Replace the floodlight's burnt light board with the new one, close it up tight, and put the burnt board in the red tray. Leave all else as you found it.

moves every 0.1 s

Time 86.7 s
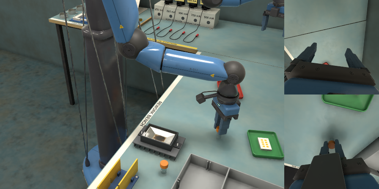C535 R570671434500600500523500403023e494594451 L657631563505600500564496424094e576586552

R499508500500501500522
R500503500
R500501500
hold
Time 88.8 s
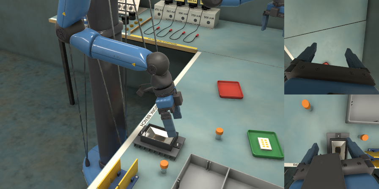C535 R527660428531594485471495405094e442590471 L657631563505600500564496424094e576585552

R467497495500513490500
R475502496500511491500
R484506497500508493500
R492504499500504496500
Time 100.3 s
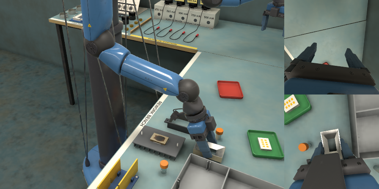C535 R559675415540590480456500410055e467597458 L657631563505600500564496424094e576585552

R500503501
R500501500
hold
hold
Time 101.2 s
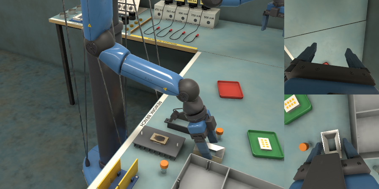C535 R559673415540590481457500410073e467597458 L657631563505600500564496424094e576585552

R488479503
R476481506
R464485509500501500500
R456489510
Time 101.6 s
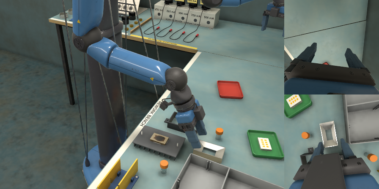C535 R547666418540590481456500410058e456595464 L657631563505600500564496424094e576585552

R452490511
R451490511
R454492511
R459494510
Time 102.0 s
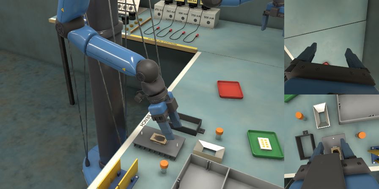C535 R526662423540590481456500410058e441588477 L657631563505600500564496424094e576585552

R469499508
R480504505500501500500
R490504502
hold
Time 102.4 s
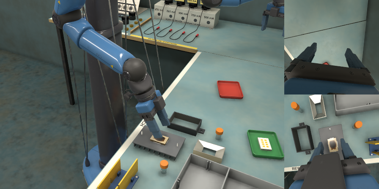C535 R518662425540590480456500410058e437584485 L657631563505600500565496424094e576585552

hold
hold
R500506500
R501513500
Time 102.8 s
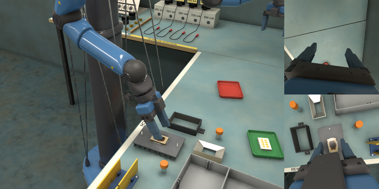C535 R519665425540590480455500410058e437584485 L657631563505600500564496424094e576585552

R501515500
R500515500
R500512500
R500507500500500500460
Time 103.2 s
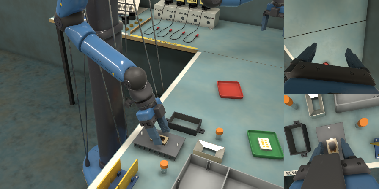C535 R519670425540590480455500410058e439586483 L657631563505600500564496424094e576585552

R499504501500500500460
R499502501500500500460
hold
R500500500500500500460
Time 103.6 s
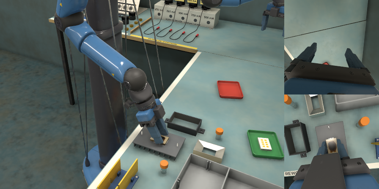C535 R519671426540590480456500410035e439586483 L657631563505600500564496424094e576585552

R500500499500500500490
R500500499500500500490
R500500500500500500490
hold
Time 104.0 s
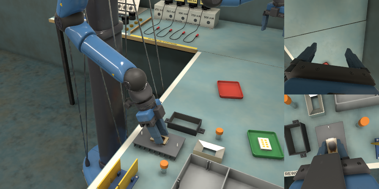C535 R519671425540590480456500410035e439586483 L657631563505600500564496424094e576585552

hold
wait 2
R500497500
R501492500500499500500
R502480503500496501500
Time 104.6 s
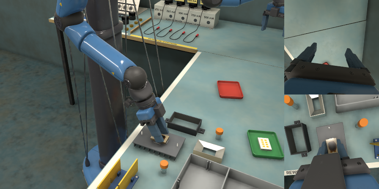C535 R519669426540590481457500410035e439585483 L657631563505600500564496424094e576585552

R505470507500493502500
R516475517500491502500
R526486527501490502500
R533493532501488502500
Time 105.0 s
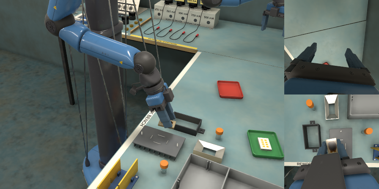C535 R527659434539591486470498405035e433585475 L657631563505600500565496424094e576585552

R537497536501487502500
R538500539501487502500
R539500539501487501500
R539500539501487501500
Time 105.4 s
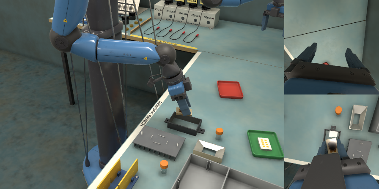C535 R544659451539592494489498401035e441591457 L657631563505600500564497424094e576585552

R538499540501487501500
R538499540502487501500
R538500539502487501500
R539500538501487500500
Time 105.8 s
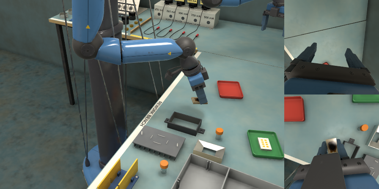C535 R561659468537593503509499400035e458596453 L657631563505600500564496424094e576585552

R539500538501487500500
R538499539501487500500
R538499539501487499500
R538499539501487499500
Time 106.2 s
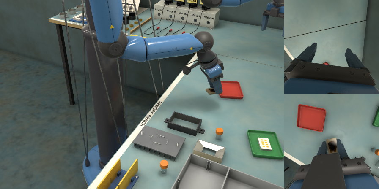C535 R578659486537592511529500404035e478597457 L657631563505600500564496424094e576586552

R538499539502487499500
R538499538502487498500
R537500538501487498500
R534507534501487498500
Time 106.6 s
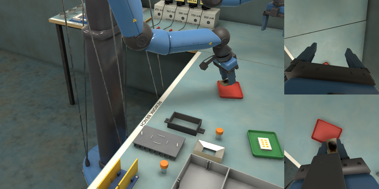C535 R595660503536591520547501412035e497593464 L657631563505600500564496424094e576586552

R529517530501487498500
R518523519501489497500
R507524507501490497500
R500519500501493498500
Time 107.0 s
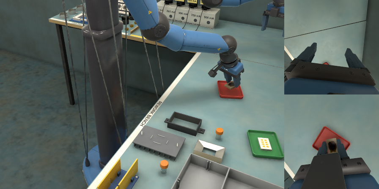C535 R602670510535590527561500421035e511587469 L657632563505600500565496424094e576586552

hold
hold
hold
R500501500
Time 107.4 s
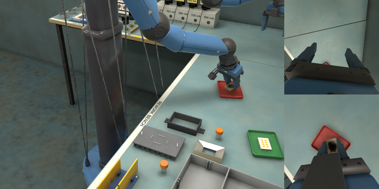C535 R602671510535590527562500422035e512587469 L657631563505600500564496424094e576585552

R499503502
R498505504
R498508503
R499509501
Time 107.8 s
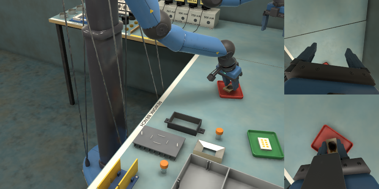C535 R601674511535590527562500422035e513586470 L657631563505600500565496424094e576585552

R500508500
R500505500500500500518
R500503499
hold
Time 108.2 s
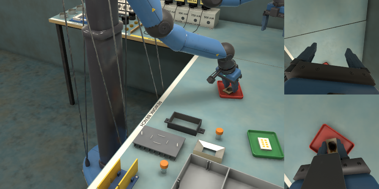C535 R601676511535590527562500421035e515585471 L657631563505600500564496424094e576585552

R500500500
hold
hold
hold
hold
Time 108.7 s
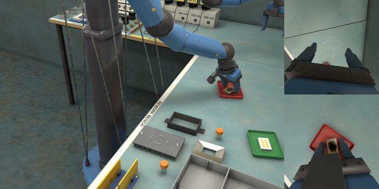C535 R601676511535590527562500421053e515585471 L657631563505600500564496424094e576585552

R500494500
R500488497500501500525
R501486485499505500500
R503486471499509501500
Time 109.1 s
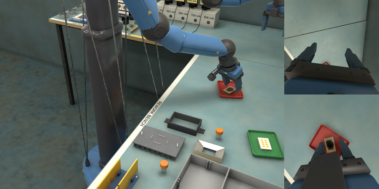C535 R602671506536590525558499418054e511587469 L657631563505600499564496424094e576585552

R505490456499512501500
R506494447500513500500
R507496444500514500500
R507497444499514500500
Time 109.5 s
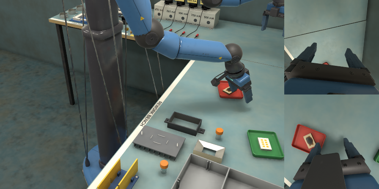C535 R604668483540590517540500408078e506590462 L657631563505600500564496424094e576585552

R507497444499514499500
R506497444499514499500
R507496444500514499500
R507496444500514499500
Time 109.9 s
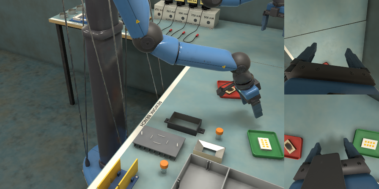C535 R607667458543590508520499402078e505591456 L657631563505600499564496424094e576585552

R507496444500514498500
R507496444500514498500
R507496446500515498500
R506498451500514497500
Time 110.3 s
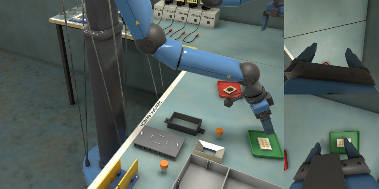C535 R610665434547588499498500400078e507590450 L657631563505600500564496424094e576585552

R504502462500512497500
R503505474500510498500
R501504487
hold
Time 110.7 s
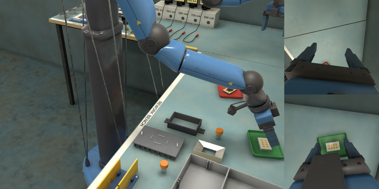C535 R611667424549587494487500401078e510588446 L657631563505600500564496424094e576585552

hold
hold
R499506501500501499500
R497513502
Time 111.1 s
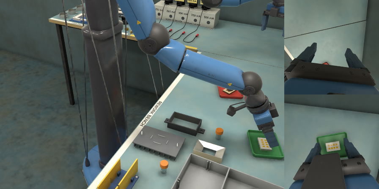C535 R611669424549587493486500401078e510588446 L657631563505600500564496424094e576585552

R498515501
R500514500
R500512500
R499508501499500500460
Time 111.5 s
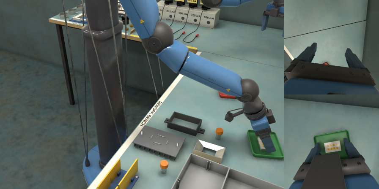C535 R611675424549587493486500401078e512587446 L657631563505600500564496424094e576585552

R500504500499500500460
R499502500500500500460
hold
R499500500500500500460
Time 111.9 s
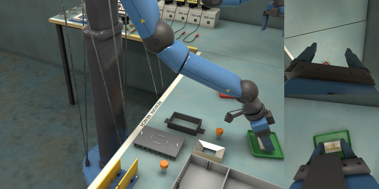C535 R610676424549587493486500401056e513587446 L657631563505600500564496424094e576585552

R500500500500500500460
R500500500500500500490
R500500500500500500490
R500500500500500500490
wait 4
R500489500500502502500
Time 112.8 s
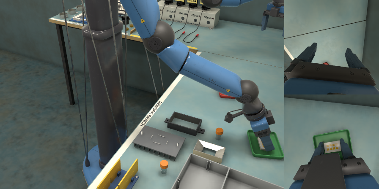C535 R610675424549587493485500401055e513587446 L657631563505600500564496424094e576585552

R497478500501506504500
R488471500501510506500
R476471499501512507500
R463480499500513507500
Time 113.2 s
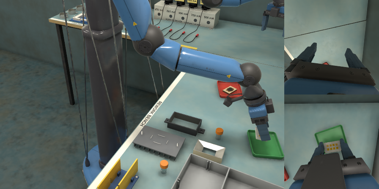C535 R603663424539591487470499404055e506590448 L657631563505600500564496424094e576585552

R454491499500514508500
R450498500500515508500
R450501500499515507500
R450502499498514507500
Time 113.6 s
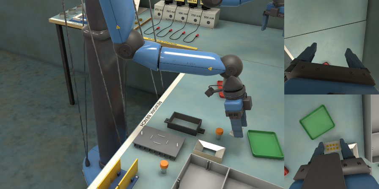C535 R581662424525594479450494413055e491595452 L657631563505600500564496424094e576585552

R449501499498514507500
R449501500498515507500
R449501500497515506500
R450500500496514506500
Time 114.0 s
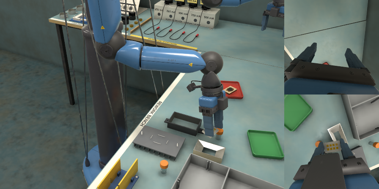C535 R559662424511595471433486427055e476597455 L657631563505600500564496424094e576585552

R453500500497517505500
R471501500499530496500
R491501500501544487500
R500500500503550484500
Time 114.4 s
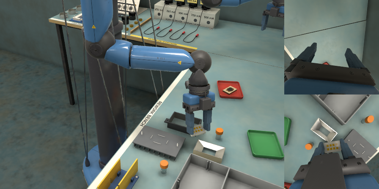C535 R548662424504595468405494471055e468597456 L656631563505600500564496424094e576585552

R497500500502549485500
R479500500499536492500
R459500500496521500500
R450499499494515504500
